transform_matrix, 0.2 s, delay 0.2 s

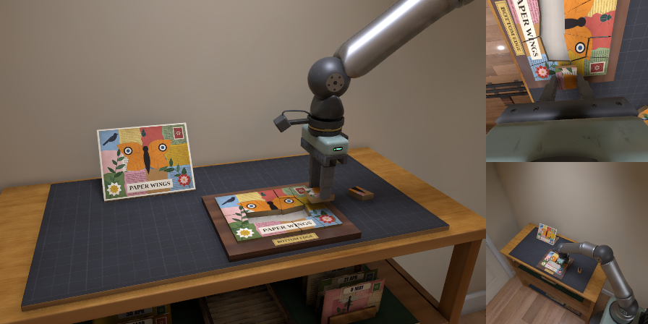R 566 -117 71, -1 0 -100, -2 -100 0, 39. Base. Camera 942 545 449, -28 -87 -40, -95 30 1
matrix: 1.000 -0.019 -0.012 0.566 -0.019 -1.000 0.005 -0.117 -0.012 -0.004 -1.000 0.071; gripper: 0.039
base: 0.000 0.000 0.000

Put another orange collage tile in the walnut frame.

matrix: 0.998 -0.060 0.001 0.669 -0.060 -0.998 0.001 -0.108 0.001 -0.001 -1.000 0.069; gripper: 0.036
